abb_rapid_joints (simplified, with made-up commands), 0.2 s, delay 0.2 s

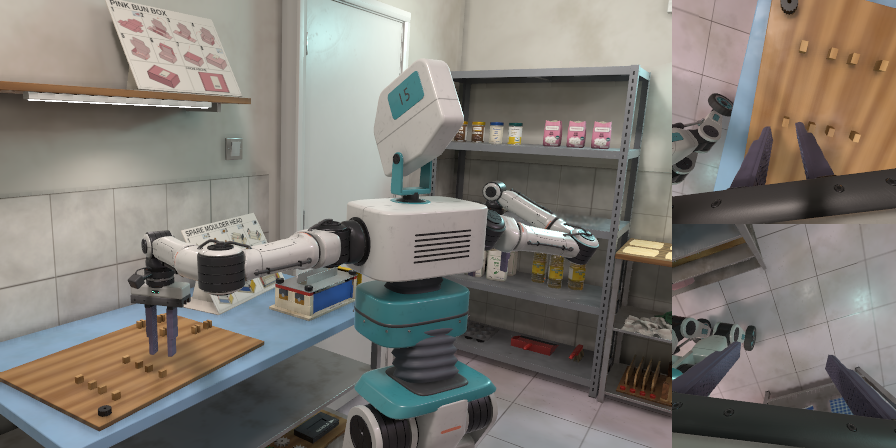R joints -56 68 83 135 99 -116 25, 220 -439 172, 0 0 -100, 0 -100 0, 128. L joints 90 115 -92 108 -90 88 -46, 232 588 83, 0 0 -100, 63 78 0, 36. Torso joints 379. Base. Camera -1027 819 635, 86 -47 -19, -48 -88 3
T_ROB_R: MoveAbsJ [-56.3,67.9,83.0,134.6,98.9,-116.1,25.4], v10, fine, tool0;
T_ROB_R: g_MoveTo 128.0;
T_ROB_L: MoveAbsJ [89.7,115.0,-91.9,107.6,-90.3,87.8,-46.4], v10, fine, tool0;
T_ROB_L: g_MoveTo 35.6;
Set_torso [378.6];
Set_base [0.0,0.0,0.0];

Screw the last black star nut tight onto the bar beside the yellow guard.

T_ROB_R: MoveAbsJ [-56.5,67.8,82.9,134.7,98.8,-115.9,25.4], v10, fine, tool0;
T_ROB_L: MoveAbsJ [90.0,121.2,-94.7,94.9,-90.3,85.3,-51.6], v300, fine, tool0;
Set_torso [379.5];
Set_base [-0.1,0.0,0.0];
